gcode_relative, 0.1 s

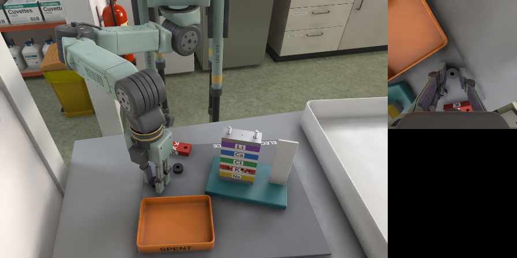R 750 -38 30, 0 0 -100, -46 -89 0, 27. Base. Camera 1163 66 559, -74 -2 -67, -1 100 -2

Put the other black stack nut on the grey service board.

G91 G1 X0.0 Y0.0 Z0.0 A0.0 B0.0 C0.0 S36.0
